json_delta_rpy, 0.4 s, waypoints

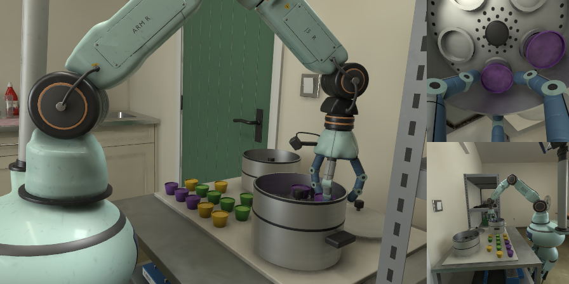R 480 -217 143, 0 0 -100, 89 45 0, 59, tips 0 -37 147, 28 18 148, -37 22 147. Base. Camera -121 -662 394, 53 83 -19, 85 -53 3

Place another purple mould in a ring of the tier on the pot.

{"arm": {"position": {"x": -4.1, "y": 12.0, "z": 46.5}, "rotation": {"roll": 0.0, "pitch": 0.0, "yaw": -2.7}, "grip": 0.47, "thumb": {"thumb_x": 0.0, "thumb_y": -4.5, "thumb_z": 0.0}, "index": {"index_x": 8.5, "index_y": 3.8, "index_z": -1.1}, "middle": {"middle_x": 2.2, "middle_y": -1.5, "middle_z": 0.0}}, "base": {"forward": -0.1, "left": 0.1, "turn_left": 0.0}}
